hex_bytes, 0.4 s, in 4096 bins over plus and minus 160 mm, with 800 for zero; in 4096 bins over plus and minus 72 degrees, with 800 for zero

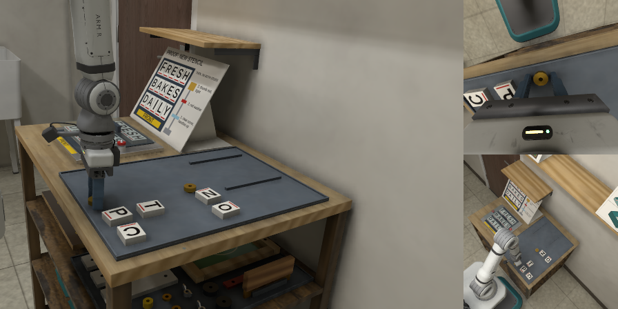R -255 413 777, -4 100 -3, -45 1 89, 41. Base. Camera 434, 3 35 94, 100 -9 0

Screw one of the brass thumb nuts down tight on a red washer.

800800800800800800D70800800800
